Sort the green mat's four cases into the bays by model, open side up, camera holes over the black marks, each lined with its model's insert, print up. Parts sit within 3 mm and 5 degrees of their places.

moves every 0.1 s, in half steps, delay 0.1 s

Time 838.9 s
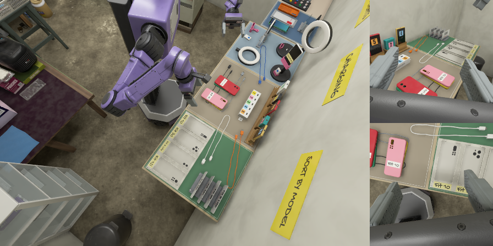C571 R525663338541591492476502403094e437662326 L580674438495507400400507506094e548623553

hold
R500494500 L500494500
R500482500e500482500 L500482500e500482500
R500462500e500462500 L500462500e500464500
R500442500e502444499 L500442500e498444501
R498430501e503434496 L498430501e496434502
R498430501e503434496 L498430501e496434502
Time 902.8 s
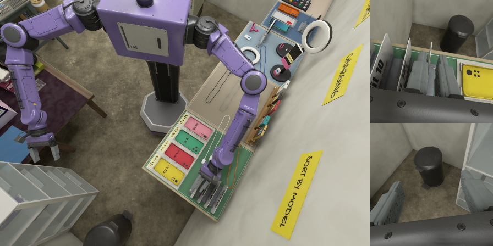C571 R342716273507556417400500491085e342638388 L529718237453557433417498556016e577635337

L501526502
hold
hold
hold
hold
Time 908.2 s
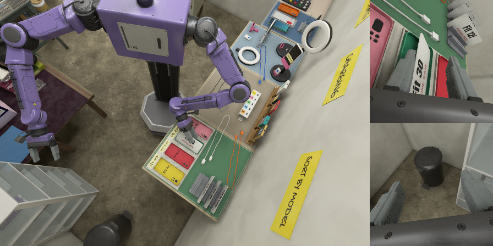C571 R342716273507556417400500491085e342638388 L527728301546542422458433439048e574662344

L522496527
L522488523500504500497
L513476499502516495500
L503464468504530489496
L495462438507546481500
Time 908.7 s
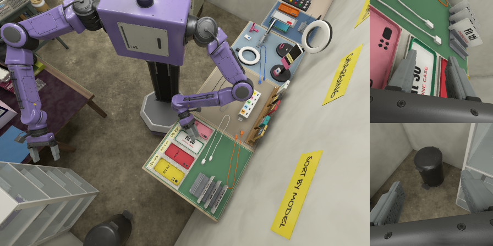C571 R342716273507556417400500491085e342638388 L530726304545542421456433440045e577661346

L492466417509558476496
L492472407508564474500
L494478401510568473497
L495482401509568472500
L497482400509568472497
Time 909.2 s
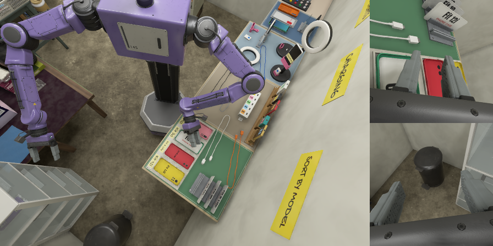C571 R342716273507556417400500491085e342638388 L529720290522541412430444456034e586652351

L501482398507568472500
L502480395506566471496
L505480394506566471500
L508478395503566470497
L512478393503564470500
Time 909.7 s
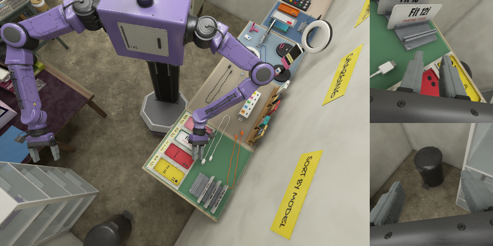C571 R342716273507556417400500491085e342638388 L529717271492545411409461488027e592643355

L515476391503564470500
L521474389503564468500
L522472386501562469500
L525474389499560470500
L527478392498556472500
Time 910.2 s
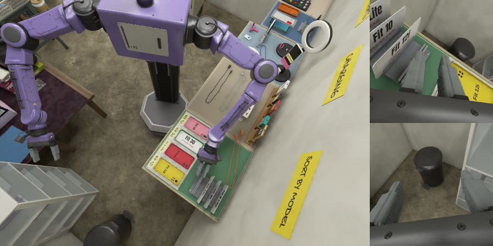C571 R342716273507556417400500491085e342638388 L532713251467551421406480526024e590638352

L527488406497548475500
L523500423497538479500
L517512448498526486500
L512520468498516492500
L507518486
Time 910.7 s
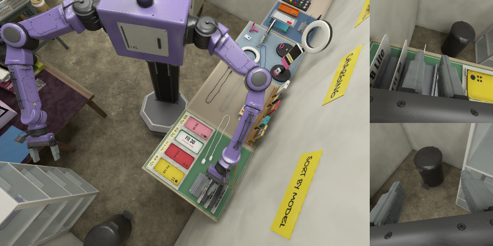C571 R342716273507556417400500491085e342638388 L537711234453556432415494553024e582638342

hold
hold
hold
hold
L501512497
L501526497499500498495
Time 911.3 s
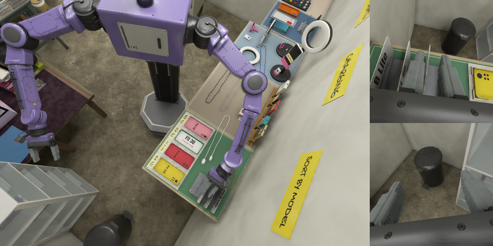C571 R342716273507556417400500491085e342638388 L538714232452557433417496556024e580641340

L501542497
L499550498500500500494
L499546498
L500538500
L500524500
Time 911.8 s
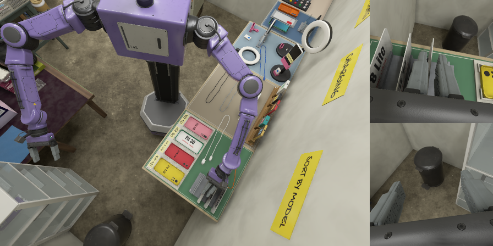C571 R342716273507556417400500491085e342638388 L538721232452557433417496556016e577646339

hold
hold
L500502500
hold
L500500500500500500484
hold
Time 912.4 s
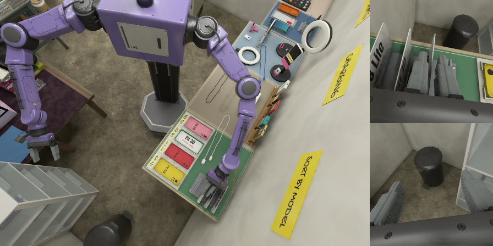C571 R342716273507556417400500491085e342638388 L538723232452557433417496556016e576648339

hold
hold
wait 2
L500482500
L500462500
L496440502501494502500
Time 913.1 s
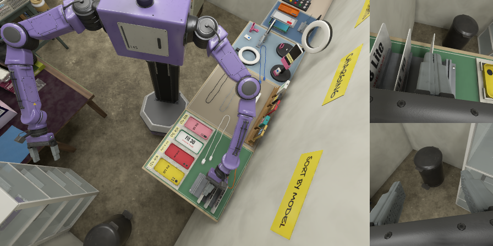C571 R342716273507556417400500491085e342638388 L538723232452557433417496556000e576648339

L492430506503486505500
L479436516505470515500
L468450526508454527500
L456468534508440536500
L450482539508432540500
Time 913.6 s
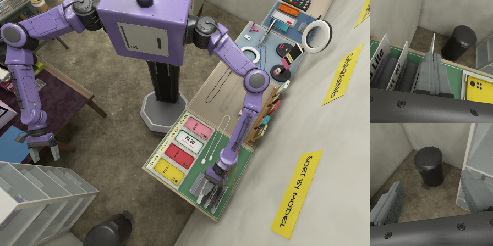C571 R342716273507556417400500491085e342638388 L535711233458555428410488543000e581638341

L447492542506428541500
L445500543503428540500
L443504544501428539500e484528490
L443506544498430538500
L442508545495430537500
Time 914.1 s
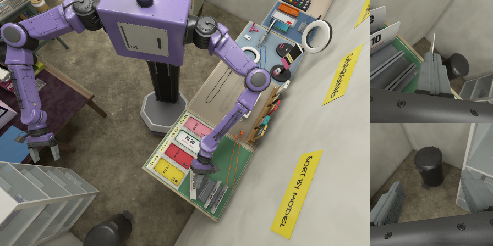C571 R342716273507556417400500491085e342638388 L525710241481549415407463500000e582639343

L442510545495430536500
L441512548492430535500
L439514549491430533500
L438518551488430532500
L436520552488432530500
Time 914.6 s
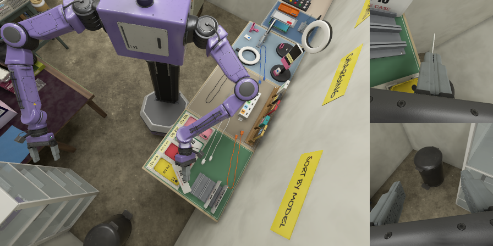C571 R342716273507556417400500491085e342638388 L514712249509544410426443465000e573645336

L436528552487434528500
L438534551485438525500
L446542545485446520500
L456548538487456515500
L472550524492470511500
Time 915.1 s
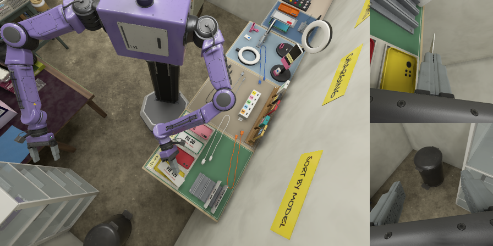C571 R342716273507556417400500491085e342638388 L502718258537539416455428447000e552653328

L483546517
L494532507
hold
L500508500
hold
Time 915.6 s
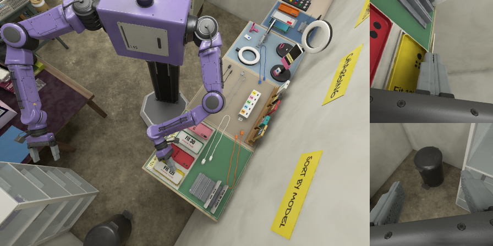C571 R342716273507556417400500491085e342638388 L499725260544538419463426445000e542659328

hold
hold
L500508500499500498500
L502516499
L502522499
L502520499
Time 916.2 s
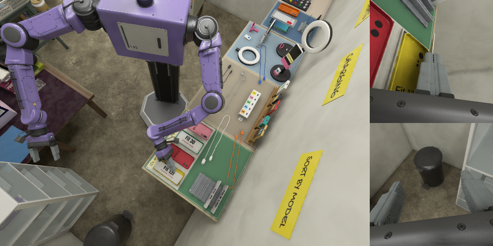C571 R342716273507556417400500491085e342638388 L499726260544538419462426445000e542660328

L500514500
L500508500500500500540
L500504500500500500540
L500502500500500500536
hold
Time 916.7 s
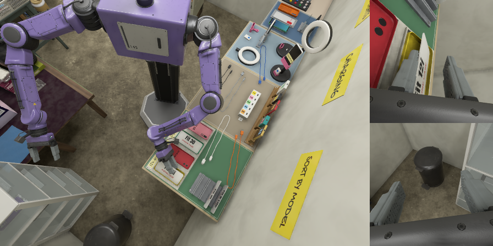C571 R342716273507556417400500491085e342638388 L499729260544538419462426445048e541662329

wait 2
L508500512
L515502522
L523498529
L525490526502502499497
L526472508505512497497
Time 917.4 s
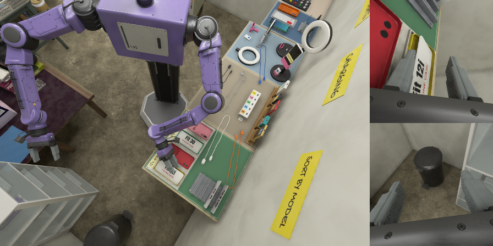C571 R342716273507556417400500491085e342638388 L501729262544538419462426445048e542661329

L528456485510524493494
L538448458514540487500
L549448440518554483496
L558454431520564477500
L561458427519568474496
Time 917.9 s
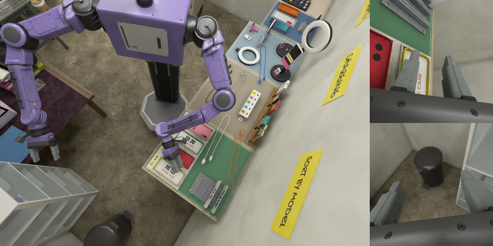C571 R342716273507556417400500491085e342638388 L506722259533541415450431447036e555654329

L562464429515570471500
L563468431512570470496
L562470434510570469500
L563472435509570467497
L563476437506570466500
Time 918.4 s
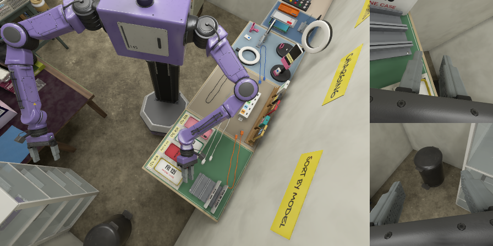C571 R342716273507556417400500491085e342638388 L518715246503547412420448470028e574645336

L563476437504568465500
L564478439502568466500
L562478440497568466500
L562480444495566467500
L561484447494566468500
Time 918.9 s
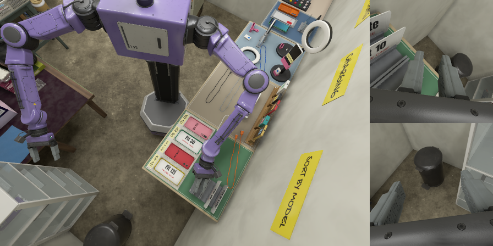C571 R342716273507556417400500491085e342638388 L530711235477553418405468507025e580637340

L559488451492562468500
L554496455492560468500
L547508465492552473500
L538518473492542477500
L527526483493528486500
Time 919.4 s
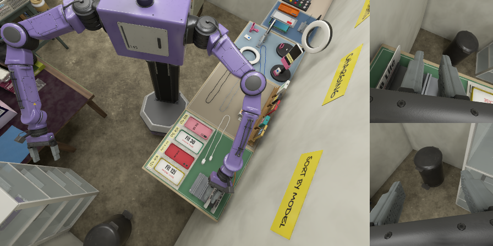C571 R342716273507556417400500491085e342638388 L541709225457556429411489545025e576637337

L515528491496516491500
L507520497
hold
hold
hold
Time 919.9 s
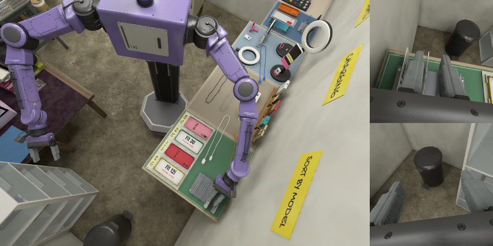C571 R342716273507556417400500491085e342638388 L544714223452557433417496556025e571643334

hold
L502514499
L503526496500500500494
L503542496
L503548496500500500497
L499546498
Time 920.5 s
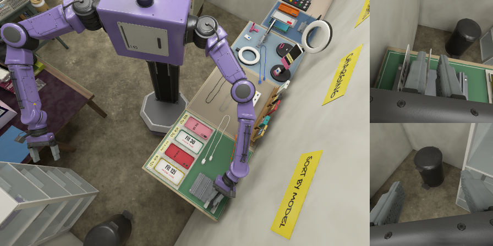C571 R342716273507556417400500491085e342638388 L545717223452557433417496556016e570646334

L500538500
L500524500
hold
hold
hold
